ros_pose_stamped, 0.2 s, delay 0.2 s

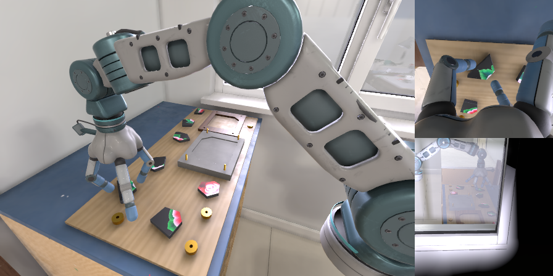R 700 -87 41, 0 0 -100, -78 -62 0, 53, tips 0 -36 158, 124 0 138, 0 36 157, -124 0 138. Base. Camera 440 227 393, 14 -85 -51, -98 -19 4
pose: {position: {x: 0.7003, y: -0.0868, z: 0.0414}, orientation: {x: -0.901, y: 0.434, z: 0.000, w: 0.002}}
gripper: {position: 0.0532}
thumb: {thumb_x: 0.0000, thumb_y: -0.0358, thumb_z: 0.1576}
index: {index_x: 0.1240, index_y: 0.0000, index_z: 0.1381}
middle: {middle_x: 0.0000, middle_y: 0.0364, middle_z: 0.1575}
ring: {ring_x: -0.1240, ring_y: 0.0000, ring_z: 0.1381}
base: {forward: 0.0000, left: 0.0000, turn_left: 0.000}

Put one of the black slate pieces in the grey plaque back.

pose: {position: {x: 0.6997, y: -0.0867, z: 0.0310}, orientation: {x: -0.901, y: 0.434, z: 0.000, w: 0.002}}
gripper: {position: 0.0535}
thumb: {thumb_x: 0.0000, thumb_y: -0.0361, thumb_z: 0.1577}
index: {index_x: 0.1242, index_y: 0.0000, index_z: 0.1387}
middle: {middle_x: 0.0000, middle_y: 0.0362, middle_z: 0.1575}
ring: {ring_x: -0.1242, ring_y: 0.0000, ring_z: 0.1387}
